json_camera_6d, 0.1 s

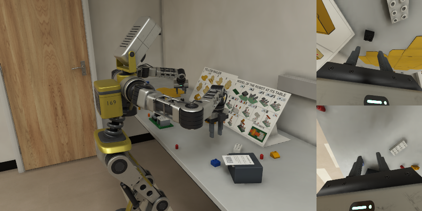R 277 135 1244, 4 95 31, 86 -19 47, 40. L 183 -107 2072, 8 61 79, -100 2 8, 52. Base. Camera 644, -4 -95 -32
{"right": {"position": [0.277, 0.135, 1.244], "rotation": [-0.508, -0.251, 0.824, 0.860, -0.191, 0.473], "gripper": 0.040}, "left": {"position": [0.183, -0.107, 2.072], "rotation": [-0.033, 0.793, -0.608, -0.997, 0.021, 0.080], "gripper": 0.052}, "base": [0.000, 0.000, 0.000]}

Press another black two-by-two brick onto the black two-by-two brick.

{"right": {"position": [0.277, 0.136, 1.244], "rotation": [-0.509, -0.251, 0.824, 0.860, -0.191, 0.473], "gripper": 0.040}, "left": {"position": [0.187, -0.095, 2.083], "rotation": [-0.017, 0.805, -0.592, -0.998, 0.024, 0.061], "gripper": 0.052}, "base": [0.000, 0.000, 0.000]}
